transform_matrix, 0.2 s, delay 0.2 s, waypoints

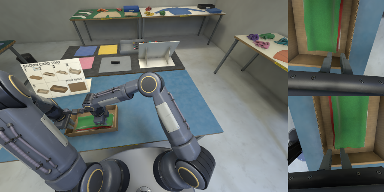R 368 209 98, 0 0 -100, 100 0 0, 20. L 367 417 97, 1 0 -100, -100 -1 -1, 20. Base. Camera 48 -8 736, 62 -8 -78, -13 -99 0
right matrix: 0.004 1.000 0.001 0.368 1.000 -0.004 -0.002 0.209 -0.002 0.001 -1.000 0.098; gripper: 0.020
left matrix: 0.006 -1.000 0.006 0.367 -1.000 -0.006 0.000 0.417 0.000 -0.006 -1.000 0.097; gripper: 0.020
base: 0.000 0.000 0.000

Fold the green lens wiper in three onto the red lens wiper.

right matrix: 0.004 1.000 0.000 0.369 1.000 -0.004 -0.003 0.209 -0.003 0.000 -1.000 0.105
left matrix: 0.005 -1.000 0.005 0.368 -1.000 -0.005 -0.001 0.417 0.001 -0.005 -1.000 0.105
